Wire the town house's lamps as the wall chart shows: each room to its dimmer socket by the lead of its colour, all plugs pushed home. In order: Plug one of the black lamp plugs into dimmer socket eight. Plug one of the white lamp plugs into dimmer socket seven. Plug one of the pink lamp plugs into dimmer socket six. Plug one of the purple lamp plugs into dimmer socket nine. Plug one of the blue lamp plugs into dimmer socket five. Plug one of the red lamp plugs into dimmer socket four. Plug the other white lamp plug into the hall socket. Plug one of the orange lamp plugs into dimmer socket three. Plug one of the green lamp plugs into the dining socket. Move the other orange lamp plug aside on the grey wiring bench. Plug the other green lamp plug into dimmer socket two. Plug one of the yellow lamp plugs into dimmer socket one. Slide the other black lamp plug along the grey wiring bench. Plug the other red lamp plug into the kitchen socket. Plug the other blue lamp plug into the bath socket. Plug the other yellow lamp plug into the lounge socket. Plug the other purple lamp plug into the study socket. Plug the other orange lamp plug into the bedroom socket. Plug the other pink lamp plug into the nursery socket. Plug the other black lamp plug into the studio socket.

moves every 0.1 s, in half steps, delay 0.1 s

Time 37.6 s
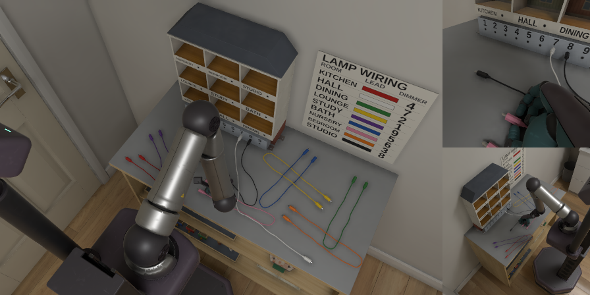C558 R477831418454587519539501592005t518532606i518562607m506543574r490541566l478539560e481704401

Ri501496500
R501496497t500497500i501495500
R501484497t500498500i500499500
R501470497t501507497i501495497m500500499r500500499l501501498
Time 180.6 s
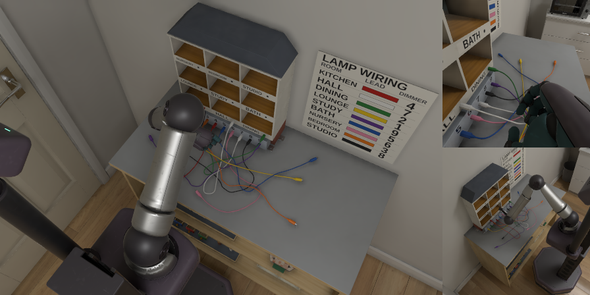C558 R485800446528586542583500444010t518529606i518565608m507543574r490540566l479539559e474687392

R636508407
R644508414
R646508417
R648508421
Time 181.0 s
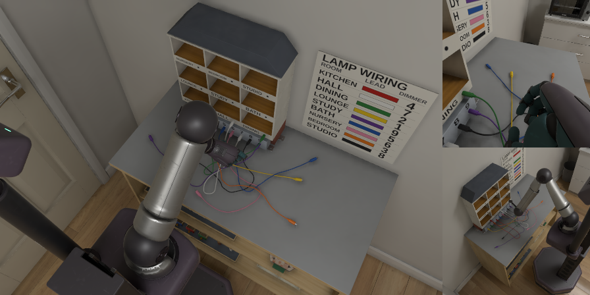C558 R509802431528587542583500444010t518529606i518565608m507543574r490540566l479539559e483683382

R648512429e556498444
R652516444
R654524472
R656530501
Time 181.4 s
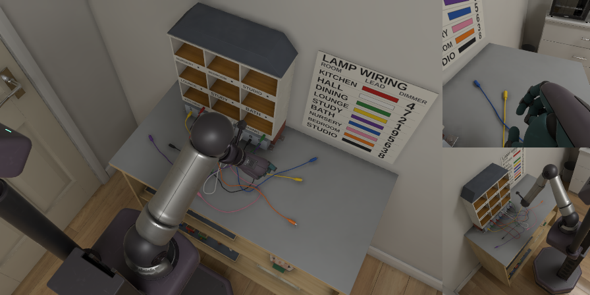C558 R531804422528587541583500444010t518529606i518565608m507543574r490540566l479539559e490682375

R653538530
R648544549
R637550557
R620556557
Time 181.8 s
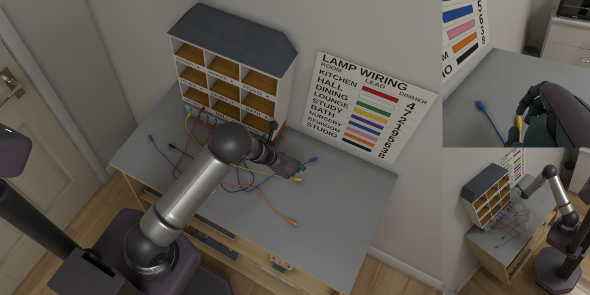C558 R559812428527587541583500444010t518529606i518565608m507543574r490540566l479539559e502695375

R588564547
R554566536
R524550523
hold
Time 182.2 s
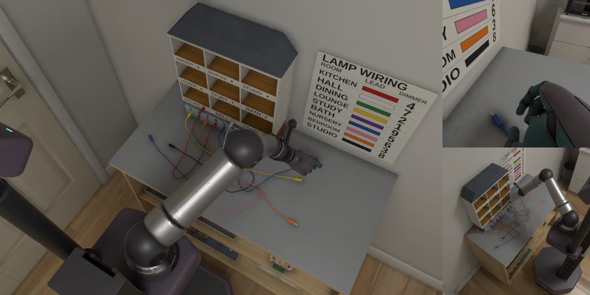C558 R571821434527587541583500444010t518529606i518565608m507543574r490540566l479539559e508706379

hold
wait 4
R497498499
hold
hold
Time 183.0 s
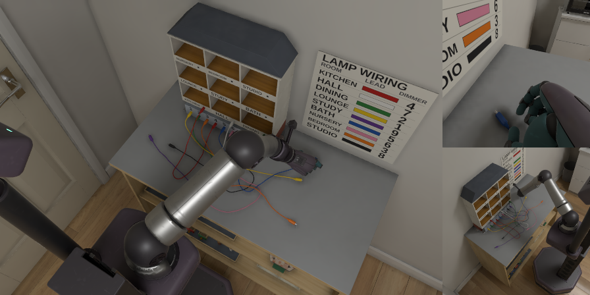C558 R571824435528587541583500444010t518529606i518565608m507543574r490540566l479539559e508710381

R515514515t500498500i500501500
R529530527
R530544529
R522544520
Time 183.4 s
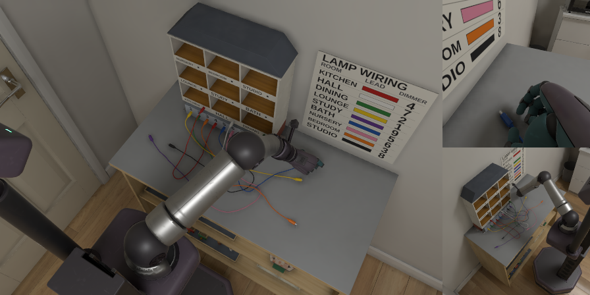C558 R575828439528587541583500444012t518528606i518566608m507543574r490540566l479539559e510716382

R509530509
R504516503
hold
hold
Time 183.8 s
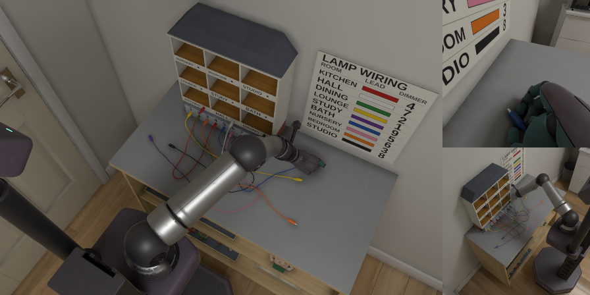C558 R576831440528587542583500444012t518528606i518566608m507543574r490540566l479539559e510720384

Ri500501500
hold
R499500498t500505500i500496500
hold
Ri500495500
R499498498i501496500
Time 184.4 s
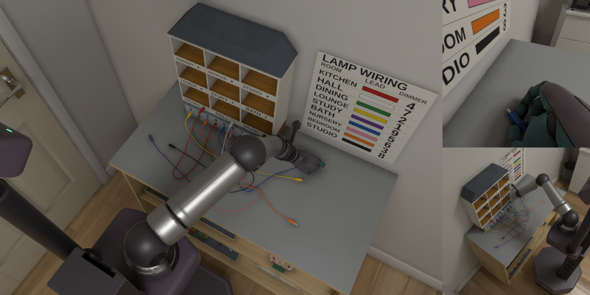C558 R576831440528587542583500444006t518532606i518563607m507543574r490540566l479539559e510720384

Ri500496500
Rt499498500i500495500
Rt500498500i500499500
Rt501507497i501494497m500500498r500500499l500500499
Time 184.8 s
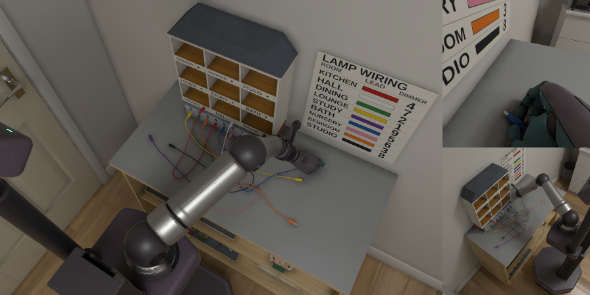C558 R576831440528587541583500444005t517531606i518558608m507543574r490540566l479539559e510720384

Rt502515493i503488492m500500497r500500497l500500497
Rt502517492i503486491m500500497
Rt501510495i501490494m500500497r500500497l501500497
Rt501507497i498492496m500500497r500500497
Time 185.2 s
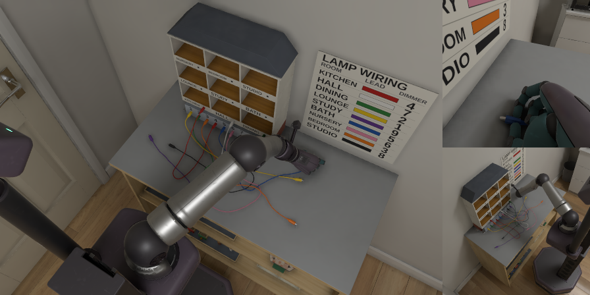C558 R576831440528587541583500444000t518535605i521557607m507543571r490540563l479539557e510720384

Rm500500497l501501498
R501498497m500500497r500500497l500500498
Rm500500497l500500498
Rm500500497r500501497l500500498
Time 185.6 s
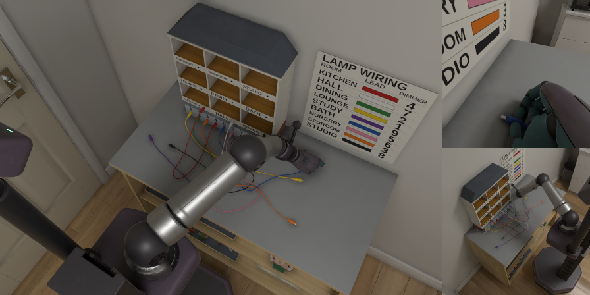C558 R576831440528587541583500444000t518535605i519557607m507544567r490540560l479539554e510720384

hold
Rm500501497l500501499
Rr499501498l500501499
R499496498
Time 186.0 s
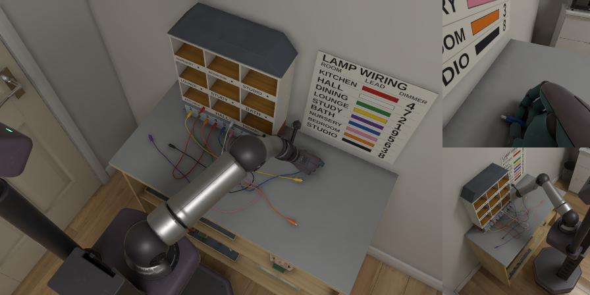C558 R577831440528587541583500444000t518535605i519556607m507544564r490541558l479540552e510720383

R499484498
R499470498r500502499l500501499
R499460498
R499458498
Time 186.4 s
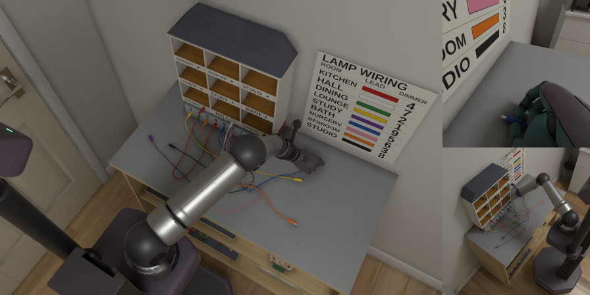C558 R577828440528587542583500444000t518535605i519556607m507545563r490543556l478541551e510717383

R499470498
hold
R497494499
hold
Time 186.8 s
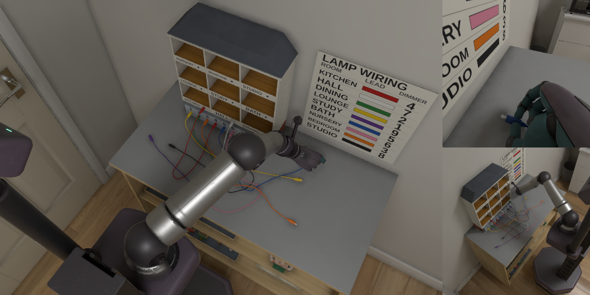C558 R577824440528587541583500444000t518535605i519556607m507545563r490543556l478541551e510714382

hold
hold
R499498498
R498494496
R485476485
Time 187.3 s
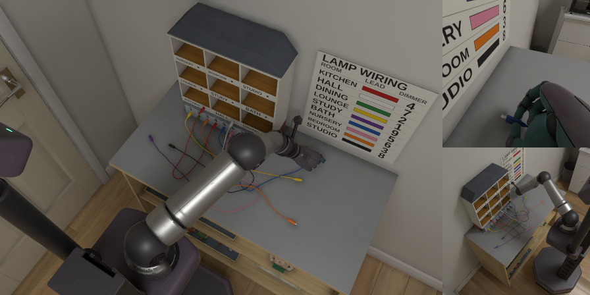C558 R576824440528587541583500444000t518535605i519556607m507545563r490543556l478541551e510714382

R470454471500498500500
R450432459
R434420452500498500500
R420414450500498500500t501508496i502492495
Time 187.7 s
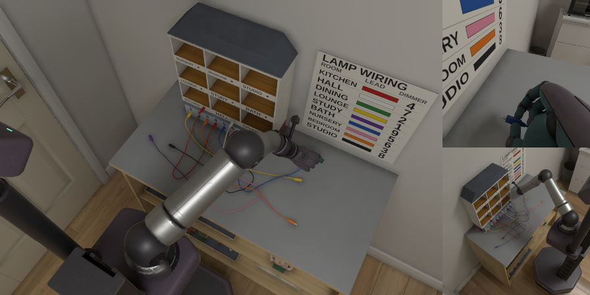C558 R573818436528587542583500445000t518535605i519556607m507545563r490543556l478541551e508706379

R407410451500498500500t501510495i502490494
R393408456500498500500t502512494i503488492e443398454
R384408464t502514493i503486491e434404454
R377414484498498501500t502516492i503485490
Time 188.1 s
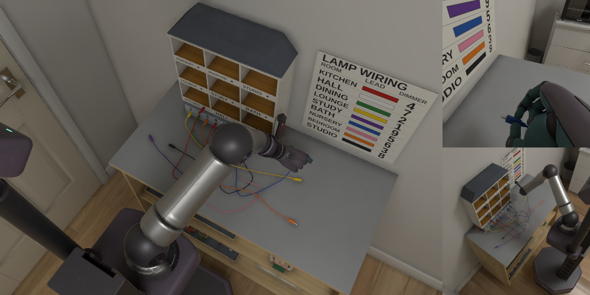C558 R558803429527586542584500446000t518535605i519557607m507545563r490543556l478541551e499689372

R373420506498496501500t503517490i504483488
R371428535
R375438555t503519489i504481487
R396452576
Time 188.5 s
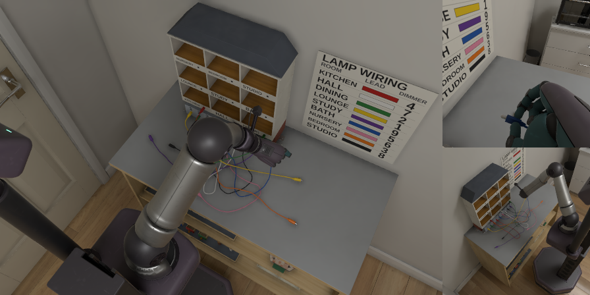C558 R538790429527586543585500447000t518536606i519556608m507545563r490543556l478541551e487676368

R422466586500498500500
R464482584
R496496571t502515492i504485490m500501499
R512502546501498502500t501510495i502489493r500501499l500501499
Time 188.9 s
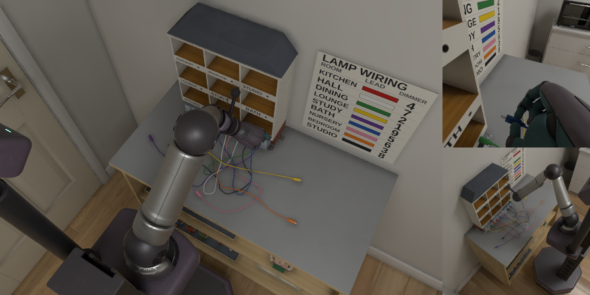C558 R523783442527586543585500448000t518536606i518556608m507545563r490543556l478541551e482676372

Rt501508496i502491494l500501500
hold
hold
hold
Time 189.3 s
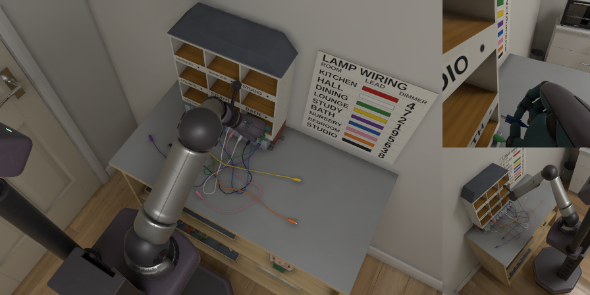C558 R525784448526587543586500448000t518535606i519556608m507546562r490544555l478542550e483678375

hold
R506500506500498500500
R512500514500496500500r500499501
R515500519
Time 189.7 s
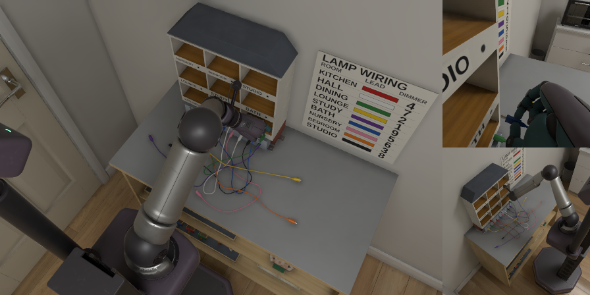C558 R525784449525587543586500449000t518535606i519556608m507546562r490544555l478542550e484679376

R514500517
R510500515
R508500510
R506498506
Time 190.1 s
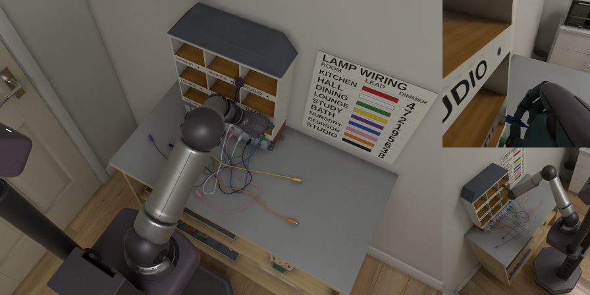C558 R527784452525587543587500450000t518535606i519556608m507546562r490543556l478542551e485680377

Rt501509496i502490494m500500501
R500498500t501508496
Rt501510495i502489493
Rt502513494i503487492
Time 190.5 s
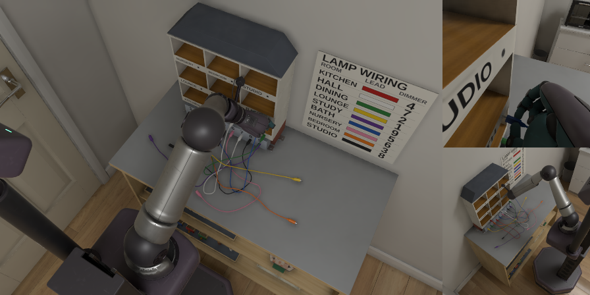C558 R528784452525587543587500450001t518535606i519556608m507546563r490543556l478542551e485681377

Rt502514492i503485490
R500496500t502517490i504483488
R500494500t503519489i505481486
R501492502i504481486
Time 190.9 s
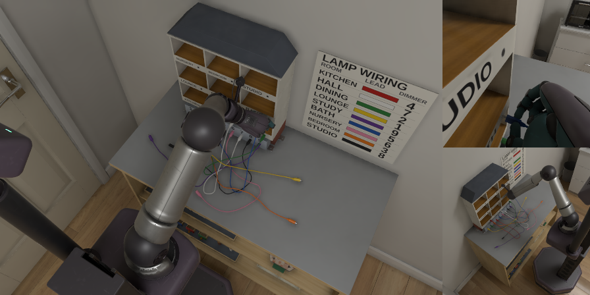C558 R528784452525587543587500450000t518536606i519556608m507546563r490543556l478542551e485681377

R503494505
R506494511
R507494512
R508494514
